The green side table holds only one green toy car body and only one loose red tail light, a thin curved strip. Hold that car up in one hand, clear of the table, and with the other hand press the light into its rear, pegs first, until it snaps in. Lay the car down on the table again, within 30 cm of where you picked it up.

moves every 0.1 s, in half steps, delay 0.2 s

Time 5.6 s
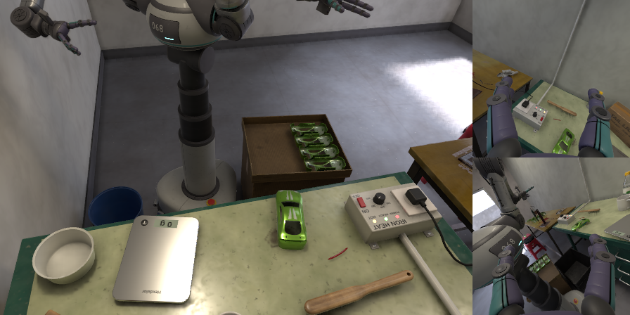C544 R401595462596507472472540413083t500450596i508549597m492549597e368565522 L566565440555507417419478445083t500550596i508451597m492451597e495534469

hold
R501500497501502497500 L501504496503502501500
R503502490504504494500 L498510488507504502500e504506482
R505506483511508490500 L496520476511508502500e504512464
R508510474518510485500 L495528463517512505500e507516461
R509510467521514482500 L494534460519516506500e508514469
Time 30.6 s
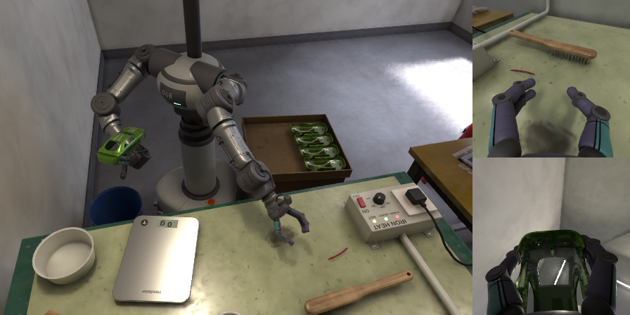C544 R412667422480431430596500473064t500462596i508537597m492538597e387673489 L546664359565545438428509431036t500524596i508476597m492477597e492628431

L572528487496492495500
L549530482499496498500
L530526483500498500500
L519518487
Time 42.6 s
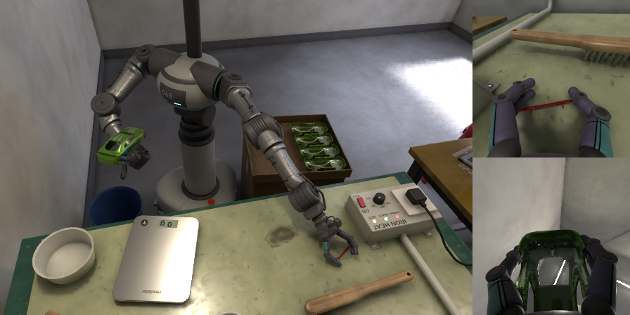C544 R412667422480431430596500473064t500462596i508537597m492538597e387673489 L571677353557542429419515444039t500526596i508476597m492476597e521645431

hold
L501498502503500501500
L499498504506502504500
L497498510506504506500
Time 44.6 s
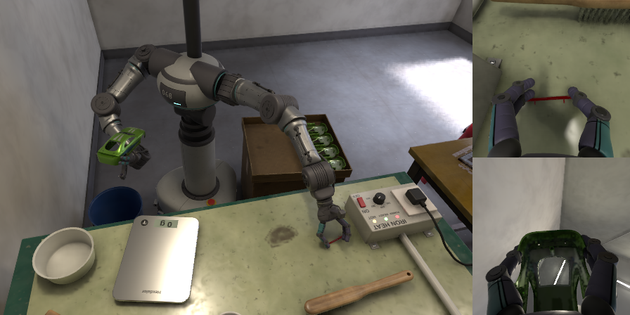C544 R412667422480431430596500473064t500462596i508537597m492538597e387673489 L567677364532574440407511464039t500526596i508476597m492476597e532632439

hold
hold
hold
hold
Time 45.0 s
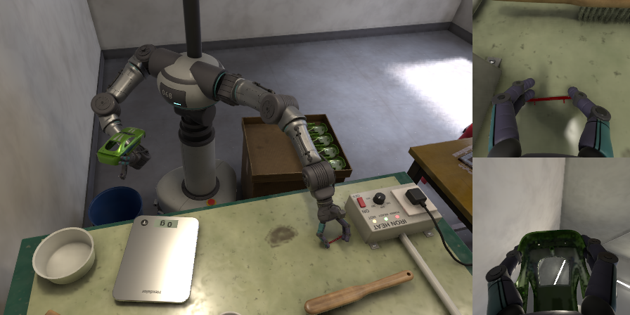C544 R412667422480431430596500473064t500462596i508537597m492538597e387673489 L567677364532574440407511464039t500526596i508476597m492476597e532632439

hold
hold
L498498507502502499500t500497500i500503500m500503500
L495498515504504499500i500502500m500502500
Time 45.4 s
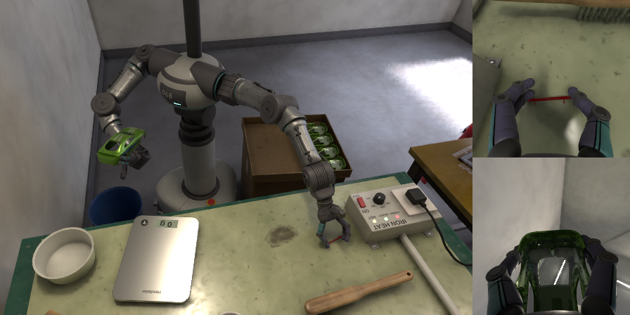C544 R412667422480431430596500473064t500462596i508537597m492538597e387673489 L567677364532574440407511464039t500526596i508476597m492476597e532632439

L493500522506506500500t500493498i500505499m500505499
L490500527507508502500t500493498i500506499m500505499
L488498532507508502500t500499500i500501500m500501500
L487498534507508502500t500502501
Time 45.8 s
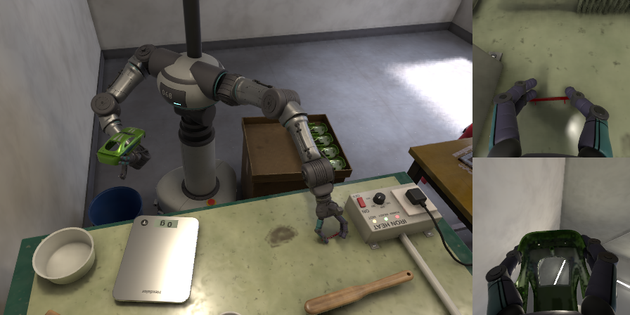C544 R412667422480431430596500473064t500462596i508537597m492538597e387673489 L566677368529576442406512468028t500519595i508480596m492480596e533627442

L489498536507508502500
L489500536508506504500
L488500536508506504500
L487498534508506504500
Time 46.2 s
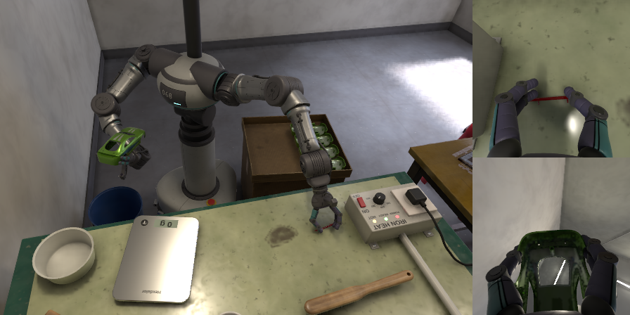C544 R412667422480431430596500473064t500462596i508537597m492538597e387673489 L563677376525579445404512474030t500521596i508479597m492479596e535621447

L487498534505504502500
L487498534e486468515
L486500533
L489500529
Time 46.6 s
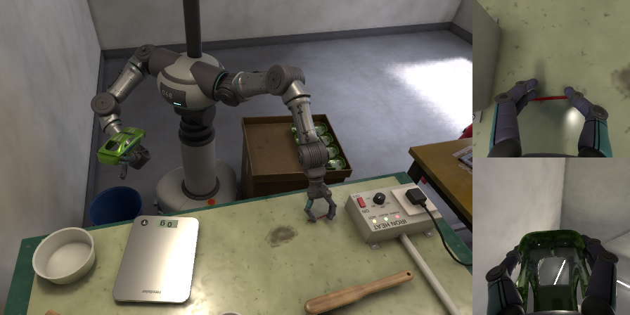C544 R412667422480431430596500473064t500462596i508537597m492538597e388673489 L560677383522582447403511478030t500521596i508479597m492479596e534615452

L492500524
L493498517
L497498510
hold
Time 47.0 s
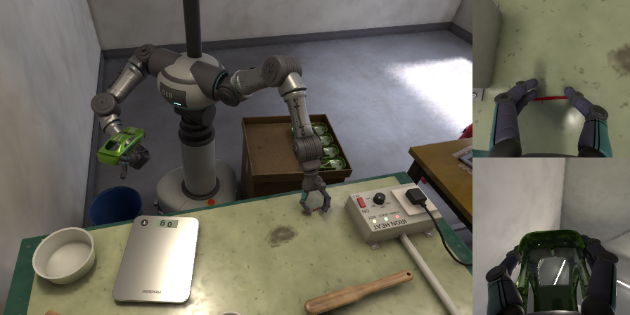C544 R412667422480431430596500473064t500462596i508537597m492538597e388673489 L558677388522582447403512478030t500521596i508479597m492479596e532610454

L500500500
hold
hold
hold
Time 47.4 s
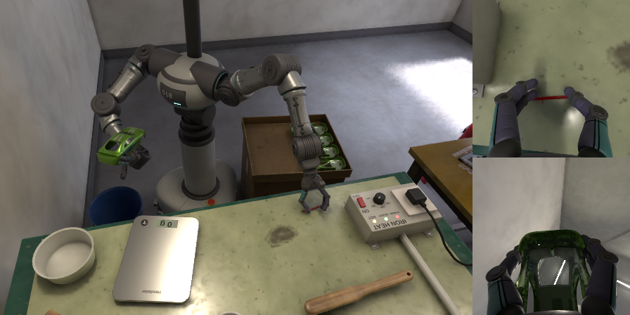C544 R412667422480431430596500473064t500462596i508537597m492538597e387673489 L558677388522582447403512478030t500521596i508479597m492479596e532610454

L495500498500502500500
L490500495500504500500
L488498502
L487498511
